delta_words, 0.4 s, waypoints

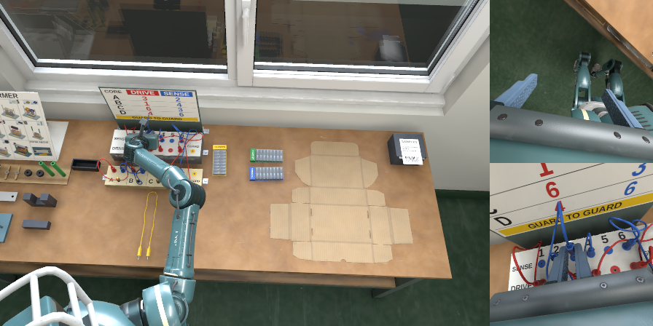R -353 1296 772, 4 67 74, 100 -1 -4, 13. L -712 1080 109, 0 100 0, 94 0 34, 110. Base. Camera 2196, 1 89 45, 100 -1 0

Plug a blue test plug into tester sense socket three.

R down 24 away 3 tipaway 0 close 13 L right 0 B500500500
